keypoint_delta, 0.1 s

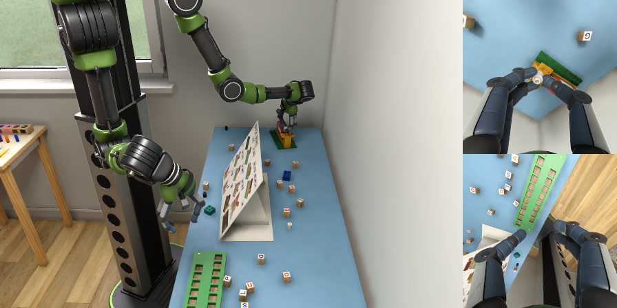R -150 655 730, 1 100 0, -90 1 -43, 43, tips 0 -31 145, 12 30 147, -12 30 147. L 228 829 1564, -9 99 10, -61 -14 78, 4, tips 0 11 144, 12 -13 146, -12 -8 146. Base. Camera 1693, -2 53 85, 100 3 0

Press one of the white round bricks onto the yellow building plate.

R500500500504500503496500499t500500500i500501500m500501500 L486506524519505467513498474t500494498i500507497m500502499 B500500500
